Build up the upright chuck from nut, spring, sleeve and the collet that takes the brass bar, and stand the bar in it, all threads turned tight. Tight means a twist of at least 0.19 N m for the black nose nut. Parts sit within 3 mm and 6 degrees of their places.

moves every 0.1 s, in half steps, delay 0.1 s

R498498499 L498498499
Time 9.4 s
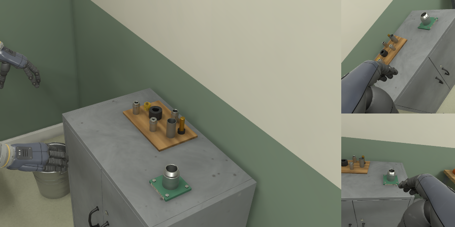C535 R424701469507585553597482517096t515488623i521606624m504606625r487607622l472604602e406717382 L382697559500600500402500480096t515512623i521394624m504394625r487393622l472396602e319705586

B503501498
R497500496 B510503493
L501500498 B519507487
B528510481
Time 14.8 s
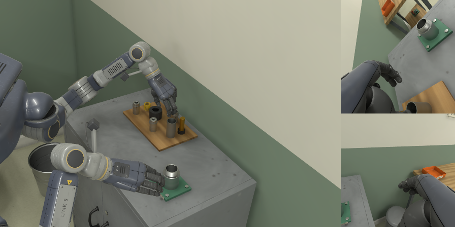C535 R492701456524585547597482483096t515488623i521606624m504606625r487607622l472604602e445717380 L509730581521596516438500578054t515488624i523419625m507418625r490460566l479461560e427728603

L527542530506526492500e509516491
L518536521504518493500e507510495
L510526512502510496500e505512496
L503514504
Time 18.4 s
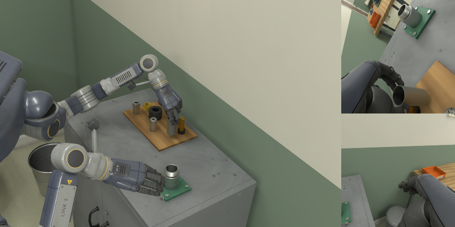C535 R492701456524585547597482483096t515488623i521606624m504606625r487607622l472604602e445717379 L516743586530594515455500589031t515476624i524430625m506430625r490459558l479459553e428736600

L496448410500504500500
L496460401500504500500e530482491
L498468397499504502500r499499499e531482489
L497474394499504502500e534484487
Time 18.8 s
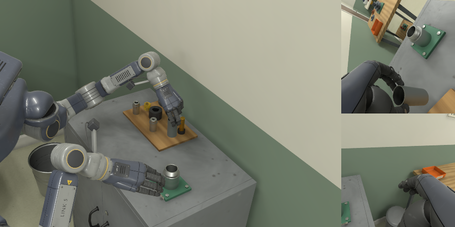C535 R492701456524585547597482483096t515488623i521606624m504606625r487607622l472604602e445717379 L516733567530594514458500591031t515476624i524430625m506430625r490459557l478459551e434731600

L497480394500504500500e539486482
L497480394500504500500e540486480
L497480394497504501500e544480476
L496482393497504501500e546478473
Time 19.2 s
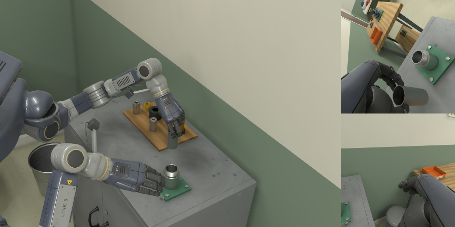C535 R492701456524585547597482483096t515488623i521606624m504606625r487607622l472604602e445717379 L516729544529595513460500592031t515476624i524430625m506430625r490458556l478459551e442727596

L496484398500504500500e549478467
L498490410500504500500e545480467
L497494428e536486471
L497502455e521496482
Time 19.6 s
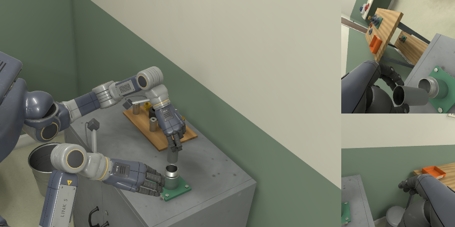C535 R492701455524585547597482483096t515488623i521606624m504606625r487607622l472604602e445717379 L516726522529595512463500593031t515476624i524430625m506430625r490458556l478459551e453721588

L496506478e509502491
L498504492
hold
hold
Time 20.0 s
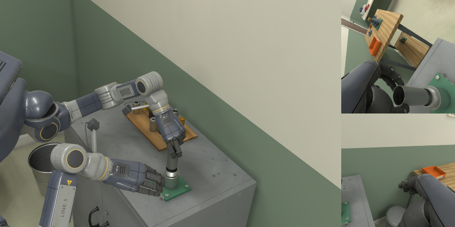C535 R492701456524585547597482483096t515488623i521606624m504606625r487607622l472604602e445717379 L516728519529595512463500593031t515476624i524430625m506430625r490458556l478459551e454722587

hold
hold
hold
hold
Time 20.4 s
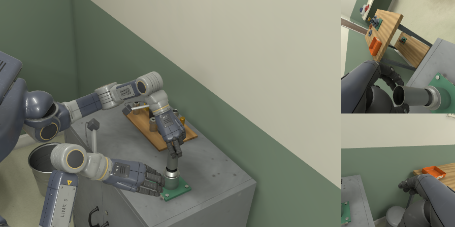C535 R492701455524585547597482483096t515488623i521606624m504606625r487607622l472604602e445717379 L516728519529595512463500593031t515476624i524430625m506430625r490458556l478459551e454722587

hold
L496504500
L495512502
L495518502
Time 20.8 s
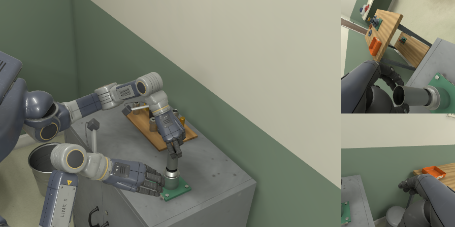C535 R492701455524585547597482483096t515488623i521606624m504606625r487607622l472604602e445717379 L516729519529595512463500593031t515476624i524430625m506430625r490458556l478459551e454722587

L496522500
L498528499
L498534499
L498536499
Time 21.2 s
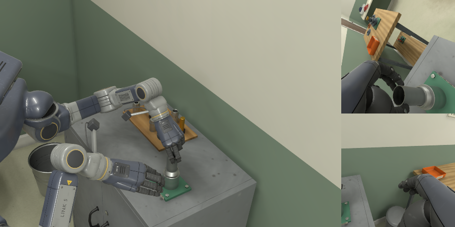C535 R492701455524585547597482483096t515488623i521606624m504606625r487607622l472604602e445717379 L516735519529595512463500593031t515476624i524430625m506430625r490458556l478459551e453726588

L498538499e492520502
L497532501
L497524501
L498516499
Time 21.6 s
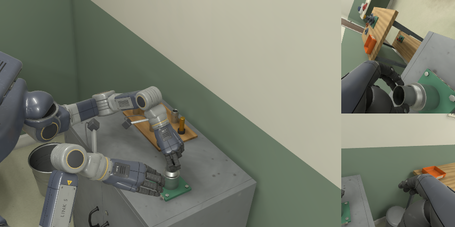C535 R492701455524585547597482483096t515488623i521606624m504606625r487607622l472604602e445717379 L516743520529595512463500593031t515476624i524430625m506430625r490458556l478459551e451731589

L498510499t500488497i498508498m500505498r500499500
Lt500496499i499503499m500502499
Lt500501500i500499500m500499500r500501500
Lt500502500i501498500m500498500r500501500
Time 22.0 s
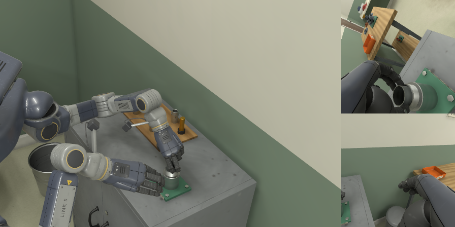C535 R492701455524585547597482483096t515488623i521606624m504606625r487607622l472604602e445717379 L516745520529595512463500593033t515477624i524429625m506430625r490457556l478459551e450734589

Lt500503500i501497500m500497500
Lt500504500i500496500m500495500
Lt500505500i500494500m500494500r500500503l500501503
Lt500504500m500495500r500501504
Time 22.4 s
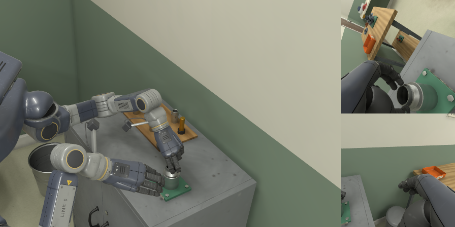C535 R492701455524585547597482483096t515488623i521606624m504606625r487607622l472604602e445717379 L516745520529595512463500593040t515481624i524425625m506426625r490458556l478459551e450733589

Lt500503500i499497500r500501507l501502506
Lt500500501i499501500m500500501l500501503
L496488500r500500504
L496478500m500501500r500500502l500500502
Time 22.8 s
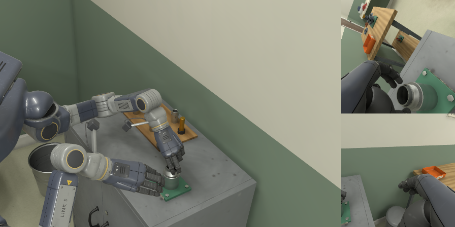C535 R492701455524585547597482483096t515488623i521606624m504606625r487607622l472604602e445717379 L516745520529595512463500593047t515484624i524422625m506422625r490459563l478461556e450733589

L495472509r500500502
L494468524499496502500
L488474552496488503500l501500502
L481480578494480503500e452502535
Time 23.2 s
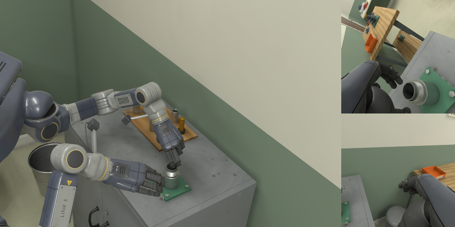C535 R492701455524585547597482483096t515488623i521606624m504606625r487607622l472604602e445717379 L515738525528595512459501591045t515483625i523423625m506423625r490459566l478461558e448731591

L476488596492474502500e439512538
L474492604490472502500e435518533
L475498607489470503500e432520530
L475500607491470504500e435518524
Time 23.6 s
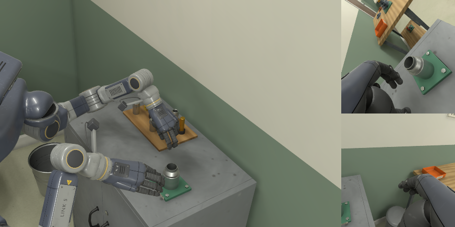C535 R492701456524585547597482483096t515488623i521606624m504606625r487607622l472604602e445717379 L510737545525596510444506582045t515483625i523423625m506423625r490459566l479461559e437733597

L475502607492472502500e435518520
L475502607491472500500
L475502607491470500500
L476502605491470500500
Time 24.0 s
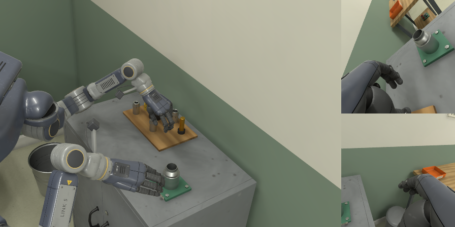C535 R492701456524585547597482483096t515488623i521606624m504606625r487607622l472604602e445717379 L505737568521597508427511567045t515483625i523423625m506423625r490459566l479461559e423738602

L474504604491472500500e450512505
L473504606491472500500e452508504
L473506606491470500500e461508502
L474508604490470497500e464510499
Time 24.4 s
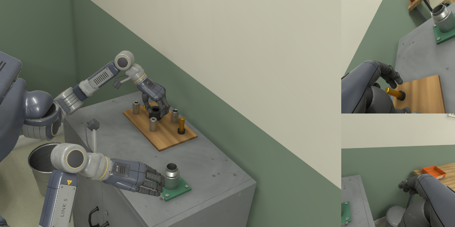C535 R492701456524585547597482483096t515488623i521606624m504606625r487607622l472604602e445717379 L500739591520598505414515549045t515483625i523423625m506423625r490459566l479461559e411741603

L476510605491472495500e469508499
L474512604493472496500e473506499
L474516604493472496500e484512496
L473522601491472495500e498524490
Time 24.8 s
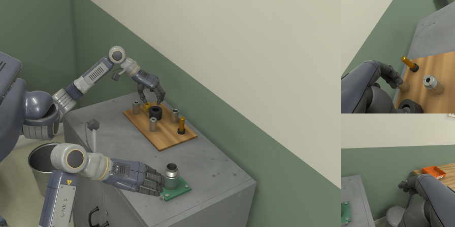C535 R492701456524585547597482483096t515488623i521606624m504606625r487607622l472604602e445717379 L494742618522598502406521525045t515483625i523423625m506423625r490459566l479461559e403744602

L477532590493474496500
L481540574495480497500
L486538547497488496500
L491530520501494498500
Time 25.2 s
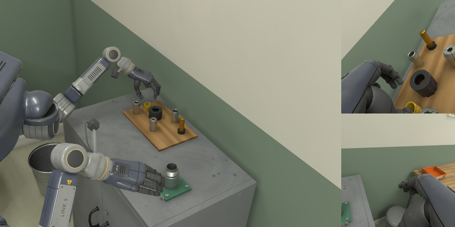C535 R492701456524585547597482483096t515488623i521606624m504606625r487607622l472604602e445717379 L491749633524597500403524511045t515483625i523423625m506423625r490459566l479461559e403748601

L496518503e505518491
hold
L499500497500500500500
hold
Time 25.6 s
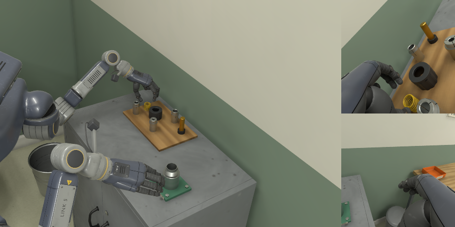C535 R492701456524585547597482483096t515488623i521606624m504606625r487607622l472604602e445717379 L490753635524597501403524509045t515483625i523423625m506423625r490459566l479461559e403751599

hold
L498504499
L496514498
L496524498
L498532499t500497499i500501500m500501500e511530483
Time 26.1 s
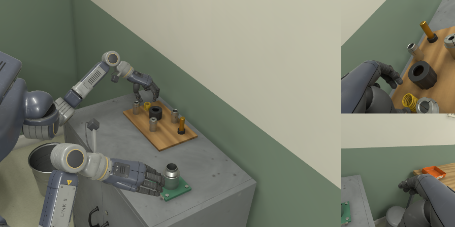C535 R492701456524585547597482483096t515488623i521606624m504606625r487607622l472604602e445717379 L490755635524597501403524509045t515483625i523423625m506423625r490459566l479461559e403752598

L498532499t500489499i500510500m500510500e514530482
L499522497t500488500i500511500m500512500
L496508498t500489500i500512500m500512500
L496502498t500499500i500502500m500501500
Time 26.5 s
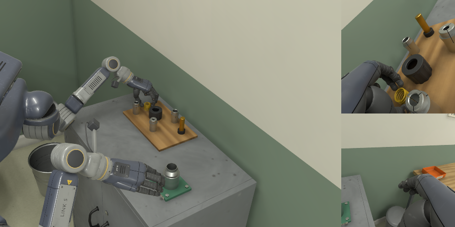C535 R492701456524585547597482483096t515488623i521606624m504606625r487607622l472604602e445717379 L490761635525597501403524509029t515475624i523431625m506431625r490459566l479461559e405757596

Lt500497499i500502499m500501499r500500499
Lt501492497i499503498m500503498r500500497l500500497
Lt501489497i499505499m500505498
Li499505499r500500497l501500497
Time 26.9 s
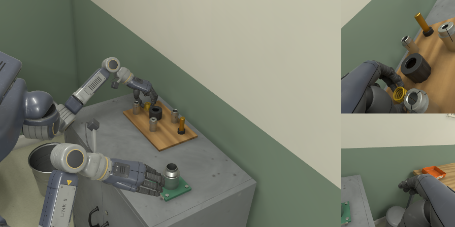C535 R492701456524585547597482483096t515488623i521606624m504606625r487607622l472604602e445717379 L490761635524597501403524509024t515472624i524433625m506434625r490459564l479461558e405757595

Lt501490498i499507499m500506499r500500497l501499498
Ll501499498
Lr500500497l500500498
L499490497t501489497m500505498l500500498
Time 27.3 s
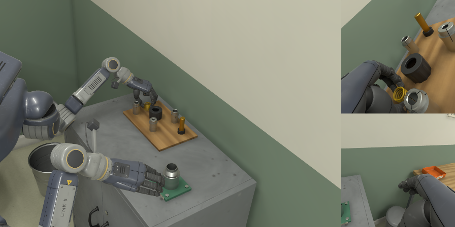C535 R492701456524585547597482483096t515488623i521606624m504606625r487607622l472604602e445717379 L490761635524597501403524509023t515472624i523434625m506434625r490460561l479460555e405757595

L497478496r500499497l500500498
L499458488500504500500
L502438474500510500500r500499498l500499498
L508432450502518501500
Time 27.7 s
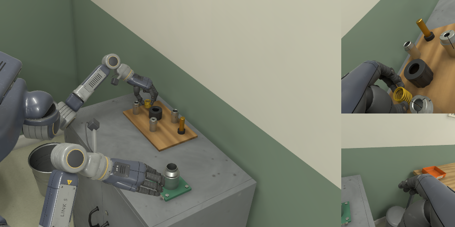C535 R492701456524585547597482483096t515488623i521606624m504606625r487607622l472604602e445717379 L491753632524597500404524512023t515472624i523434625m506435625r490459558l479460552e406754598

L515438424501524503500r500499498
L520452407499528502500e520480509
L521462400499530502500
L521472398499530502500
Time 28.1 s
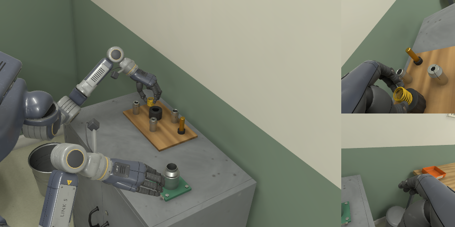C535 R492701456524585547597482483096t515488623i521606624m504606625r487607622l472604602e445717379 L494744616523597497407523529023t515472624i523434625m506435625r490458556l478459551e409750599

L522478396500530500500
L522482396502528501500
L522486396501528503500e534494496
L522488394499530502500e537492495
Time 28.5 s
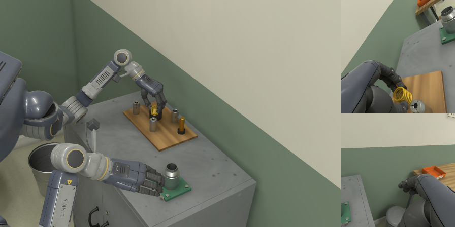C535 R492701456524585547597482483096t515488623i521606624m504606625r487607622l472604602e445717379 L500739594520598493415521549023t515472624i523434625m506435625r490458556l478459551e416749599

L521490393500530500500e542494493
L522492394502528501500e547496489
L522492394501528503500e552492487
L522492394499530502500e554490484
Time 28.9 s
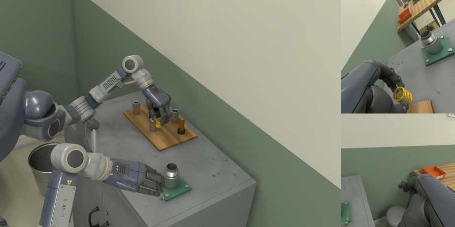C535 R492701456524585547597482483096t515488623i521606624m504606625r487607622l472604602e445717379 L505738568516598489429519568023t515472624i523434625m506435625r490458556l478459551e428747597

L522492396500530500500e555488482
L522492394502528501500
L521494393502528501500
L522494394500528500500
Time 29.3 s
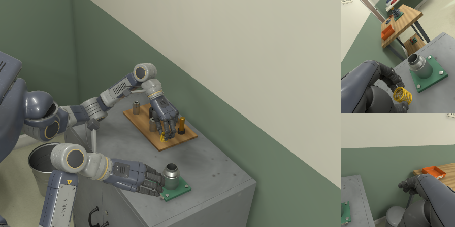C535 R492701456524585547597482483096t515488623i521606624m504606625r487607622l472604602e445717379 L510736548513598487444518581023t515472624i523434625m506435625r490458556l478459551e437745593

L522496394500528500500e563482463
L520498404500524500500e555480466
L516500418500520500500
L510504442500512500500
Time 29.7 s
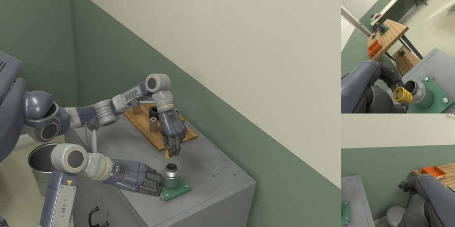C535 R492701455524585547597482483096t515488623i521606624m504606625r487607622l472604602e445717379 L515736526510598486460517590023t515472624i523434625m506435625r490458556l478459551e450741586

L504506466501504498500
L500506487
hold
hold
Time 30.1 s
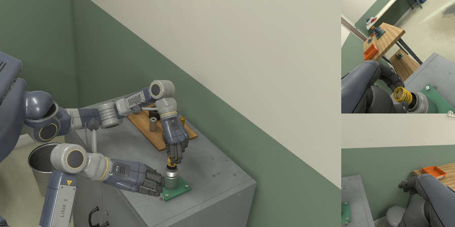C535 R492701455524585547597482483096t515488623i521606624m504606625r487607622l472604602e445717379 L516738520509599486464517592023t515472624i523434625m506435625r490458556l478459551e455741582

hold
L498506499
L499514497
L498518499
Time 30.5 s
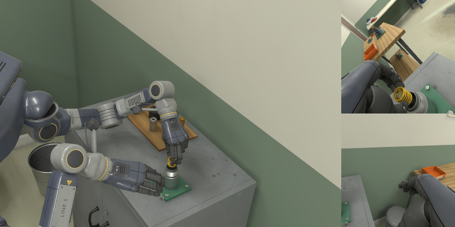C535 R492701455524585547597482483096t515488623i521606624m504606625r487607622l472604602e445717379 L516739520509599486463517592023t515472624i523434625m506435625r490458556l478459551e454742582

L498518499
L496514498
L496510498t500492498i500505499m500503499r500499500l500499500
Lt500497500i500502500m500501500l500499500
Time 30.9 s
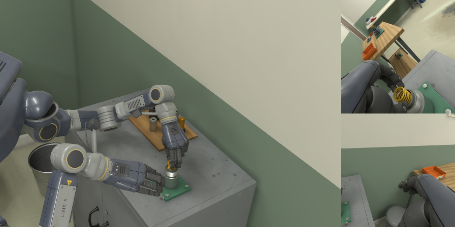C535 R492701455524585547597482483096t515488623i521606624m504606625r487607622l472604602e445717379 L516742520509599486464517592023t515472624i523434625m506435625r490458556l478459551e453744582

L498498499t500501500i500499500m500499500r500501500l500501500
Lt500502500i499498500m500498500r500501500l500501500
Lt500503500i499497500m500497500
L497498501t500504500i500496500m500496500
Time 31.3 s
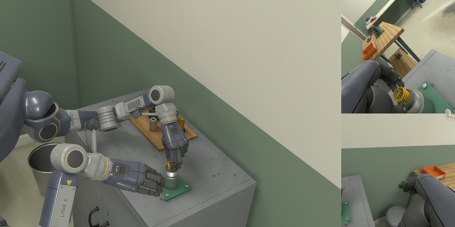C535 R492701455524585547597482483096t515488623i521606624m504606625r487607622l472604602e445717379 L516743519509599486464517592027t515474624i523432626m506433625r490458556l478459551e453744582

Lt500507500i500495500m500494500r500500503l500500503
Lr500501503l501501503
L498498499r500501507l501501506
Li500498500m500498500
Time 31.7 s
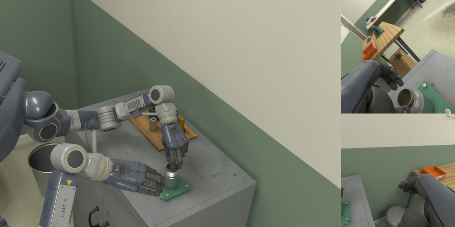C535 R492701455524585547597482483096t515488623i521606624m504606625r487607622l472604602e445717379 L516743520509599486464517592038t515480624i523427626m506427625r491459559l478460554e453744582

L498490499t500506500i500494500m500494500l500500503
L497478501r500500502l500500502
L497470510r500500502
L498468524501498498500
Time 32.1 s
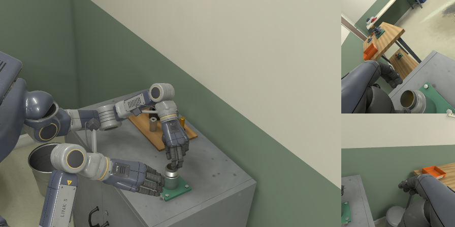C535 R492701455524585547597482483096t515488623i521606624m504606625r487607622l472604602e445717379 L516740520510598486463517592049t515485624i523421626m506421625r491460564l478460558e454743582

L499474554505494496500r500500502l500500501e488476523
L500482581507490495500e473480533
L500490598508488493500
L502494603509488491500l501501501
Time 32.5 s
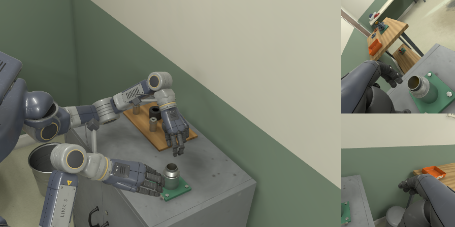C535 R492701455524585547597482483096t515488623i521606624m504606625r487607622l472604602e445717379 L517735534513599490459515590051t515486624i523421626m506421625r491460566l478460559e451739586

L501500605511488492500
L501502605513488493500e465492527
L501504605513488493500e465488527
L503504606511488492500e470490522
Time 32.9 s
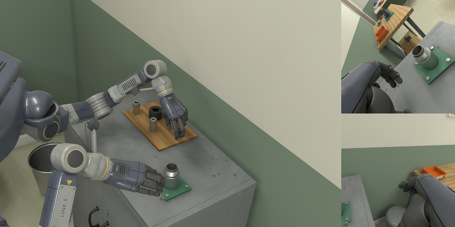C535 R492701456524585547597482483096t515488623i521606624m504606625r487607622l472604602e445717379 L518735557519598499452510587051t515486624i523421626m506421625r491460566l479461560e443738592

L501506605511488492500e472492519
L502506603513488493500
L502508603512488495500
L502508603512490495500
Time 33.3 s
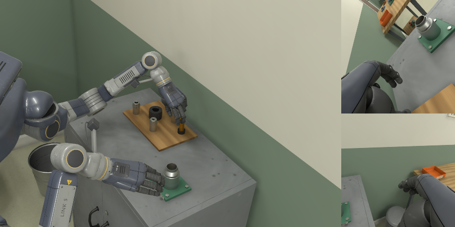C535 R492701456524585547597482483096t515488623i521606624m504606625r487607622l472604602e445717379 L519737584524597510444506583051t515486624i523421626m506421625r491460566l479461560e436736597

L502510603513488493500
L503514601513488493500e484490509
L500520593512490495500e484488509
L500524577509492496500
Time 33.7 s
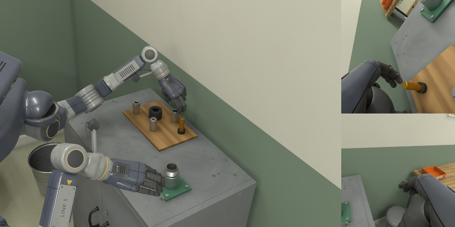C535 R492701456524585547597482483096t515488623i521606624m504606625r487607622l472604602e445717379 L520740604527594519438502578051t515486624i523421626m506421625r491460566l479461560e433734599

L500524550506494497500
L499522522
L497514505
hold
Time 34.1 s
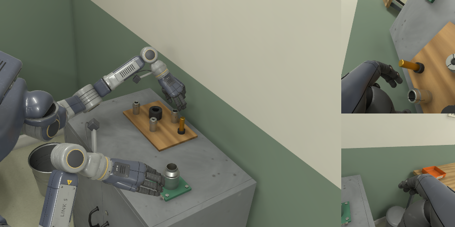C535 R492701456524585547597482483096t515488623i521606624m504606625r487607622l472604602e445717379 L520745614528593523435500576051t515486624i523421626m506421625r491460566l479461560e431734600

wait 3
L499498497
hold
L499496497
L497496496
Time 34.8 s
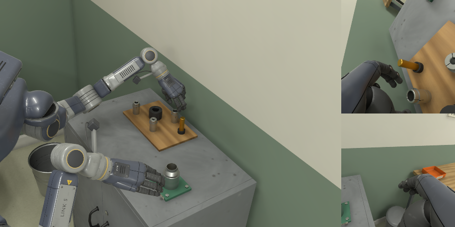C535 R492701456524585547597482483096t515488623i521606624m504606625r487607622l472604602e445717379 L520746614528593523435500576051t515486624i523421626m506421625r491460566l479461560e431735600

hold
hold
L498510499
L498524499
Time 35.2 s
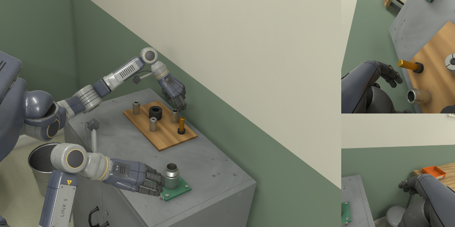C535 R492701456524585547597482483096t515488623i521606624m504606625r487607622l472604602e445717379 L520746613528593523435500576051t515486624i523421626m506421625r491460566l479461560e431735600

L496538498
L496542498t500496500i500504500m500504500
L498534499t500488500i500512500m500512500
L498522499t500488500i500512500m500512500
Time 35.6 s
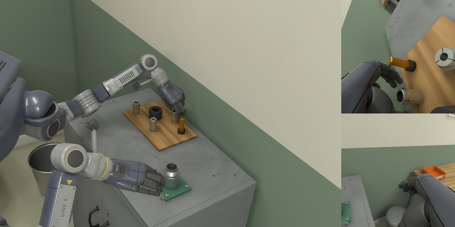C535 R492701456524585547597482483096t515488623i521606624m504606625r487607622l472604602e445717379 L520755613528593523435500576043t515483624i523425626m506425625r491460566l479461560e429741598

Lt500489500i500512500m500512500
Lt500495500i500506500m500505500
Lt501498499i500502499m500501499l500500499
Lt501491498i499504498m500503498r499500497l500500498
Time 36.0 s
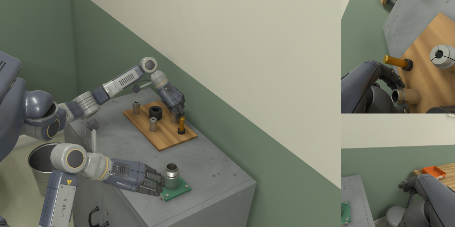C535 R492701456524585547597482483096t515488623i521606624m504606625r487607622l472604602e445717379 L520756613528593523436500576029t515477625i524433626m506433626r491460566l479461560e429742598

Lt502484496i499507498m500506497l500500497
Lt502484496i499508498m500507497r500500497l501500497
Lt501483496i499510498m500509497r500500497
L497498496r500500497l501499497
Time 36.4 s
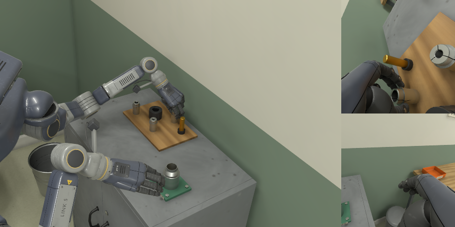C535 R492701456524585547597482483096t515488623i521606624m504606625r487607622l472604602e445717379 L520756614528593523435500576027t515475624i524433626m506433625r490460563l479461557e429742598

L497496496r500500497
L496486498r500500497l500500498
L497470496r500499497l500500498
L498442490500504500500e509462509
